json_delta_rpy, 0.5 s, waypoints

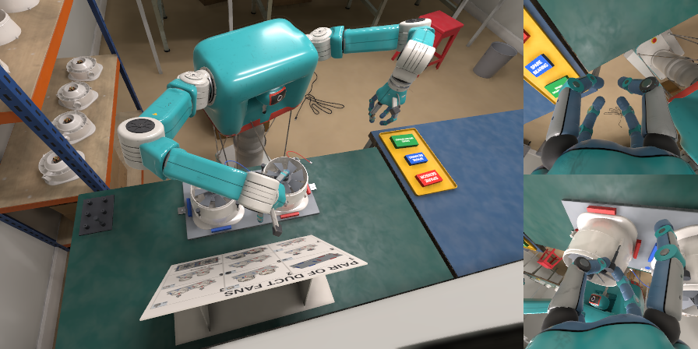R 489 -246 131, -22 44 -87, -91 -42 2, 7, tips 0 -10 122, 76 0 122, 0 10 123, -76 0 122. L 453 195 180, 0 -1 -100, -6 -100 1, 31, tips 0 22 123, 22 0 123, 0 -22 123, -22 0 123. Base. Camera 724 -495 764, -41 35 -84, 56 83 6

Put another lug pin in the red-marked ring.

{"right": {"position": {"x": -8.4, "y": 5.2, "z": -10.9}, "rotation": {"roll": 0.1, "pitch": 0.0, "yaw": 0.0}, "grip": 0.00, "thumb": {"thumb_x": 0.0, "thumb_y": 10.0, "thumb_z": -4.7}, "index": {"index_x": -0.1, "index_y": 0.0, "index_z": 0.1}, "middle": {"middle_x": 0.0, "middle_y": -14.0, "middle_z": -7.9}, "ring": {"ring_x": 0.1, "ring_y": 0.0, "ring_z": 0.1}}, "left": {"position": {"x": -0.6, "y": -0.1, "z": 0.3}, "grip": 0.25, "thumb": {"thumb_x": 0.0, "thumb_y": 0.3, "thumb_z": -0.8}, "index": {"index_x": 0.9, "index_y": 0.0, "index_z": -0.2}, "middle": {"middle_x": 0.0, "middle_y": -0.1, "middle_z": -0.6}, "ring": {"ring_x": 0.0, "ring_y": 0.0, "ring_z": -0.3}}}
